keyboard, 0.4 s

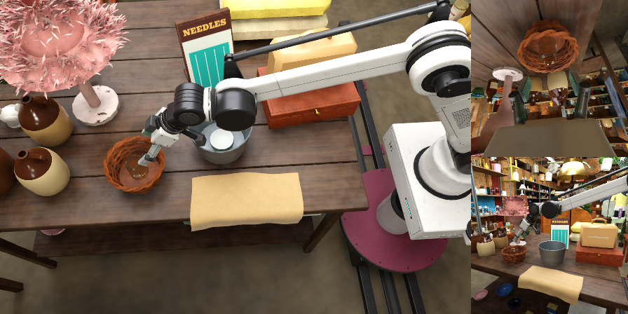R -254 868 466, -59 81 0, 1 0 -100, 80. Camera 1041, -1 89 45, 100 1 0

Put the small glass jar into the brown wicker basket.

> d7 r5
